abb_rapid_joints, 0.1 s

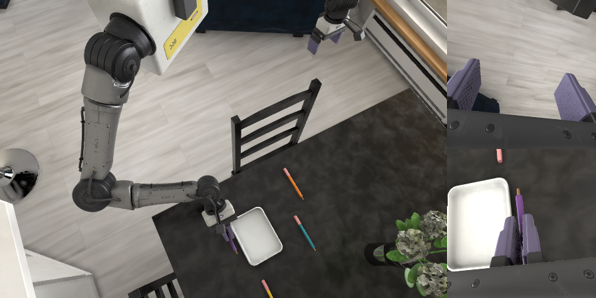R joints 4 53 -27 112 -4 -71 -101, 479 -442 827, 65 -45 -61, -57 -82 0, 8. L joints 65 58 -66 114 -99 90 24, 475 279 986, 5 -12 -99, -48 -87 8, 94. Torso joints 428. Base. Camera 490 -503 1774, -16 31 -94, 88 48 1
T_ROB_R: MoveAbsJ [3.9,52.8,-27.2,111.9,-3.6,-71.1,-101.2], vmax, fine, tool0;
T_ROB_R: g_MoveTo 7.8;
T_ROB_L: MoveAbsJ [64.9,58.3,-66.3,114.5,-99.3,90.0,24.2], vmax, fine, tool0;
T_ROB_L: g_MoveTo 94.0;
Set_torso [427.9];
Set_base [0.0,0.0,0.0];

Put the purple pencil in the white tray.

T_ROB_R: MoveAbsJ [11.6,46.7,-29.2,105.2,-3.7,-71.1,-106.1], vmax, fine, tool0;
T_ROB_R: g_MoveTo 0.0;
T_ROB_L: MoveAbsJ [64.9,58.3,-66.3,114.5,-99.3,89.9,24.2], vmax, fine, tool0;
